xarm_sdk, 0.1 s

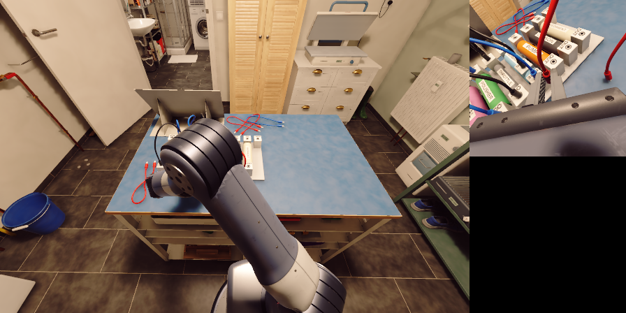R 480 270 121, 70 -52 -49, -60 -80 1, 12. Base. Camera 20 156 691, 68 1 -74, 2 -100 0
arm.set_servo_cartesian([480.0, 269.8, 121.4, 179.2, -60.8, -36.0])
arm.set_gripper_position(95)
base.move(0.0, 0.0, 0.0)

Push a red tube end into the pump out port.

arm.set_servo_cartesian([490.6, 259.0, 119.7, 179.2, -60.8, -35.9])
arm.set_gripper_position(0)
base.move(0.0, 0.2, 0.0)
